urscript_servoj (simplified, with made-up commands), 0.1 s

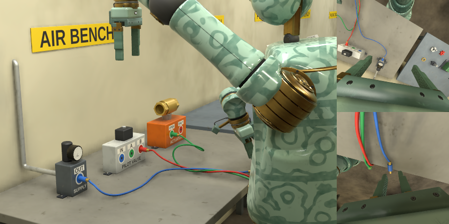R joints 87 92 -113 140 -139 107 -6, 187 -388 922, -32 -14 -94, 39 -92 0, 29. L joints 136 -1 -105 54 -94 128 -171, 482 -4 1304, 0 0 -100, 0 100 0, 110. Torso joints 360. Base. Camera 7 1237 1434, 27 -94 -22, -96 -28 -1
right: servoj([1.5248, 1.6074, -1.9719, 2.4464, -2.4281, 1.8694, -0.1099])
right: rq_move(187)
left: servoj([2.3725, -0.0149, -1.8323, 0.9491, -1.6488, 2.2256, -2.9887])
left: rq_move(0)
set_torso([0.360])
set_base([0.000, 0.000, 0.0000])

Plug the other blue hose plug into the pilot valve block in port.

right: servoj([1.5032, 1.5902, -1.9902, 2.4136, -2.3900, 1.7883, 0.0085])
left: servoj([2.3723, -0.0153, -1.8325, 0.9483, -1.6489, 2.2259, -2.9892])
set_base([0.000, 0.000, -0.0002])
